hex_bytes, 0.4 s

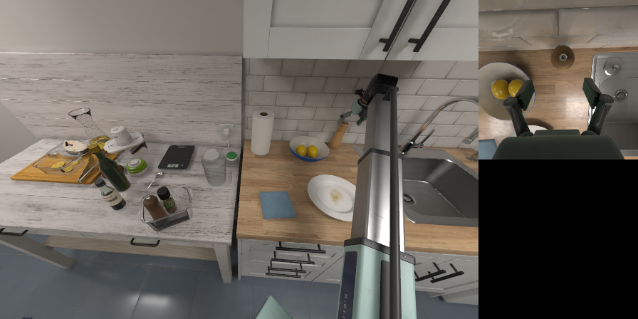R 571 412 749, 2 94 34, 100 0 -6, 86. Base. Camera 600, 0 66 75, 100 0 0

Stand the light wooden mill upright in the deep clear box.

80280B7FB8008008001AF800800800
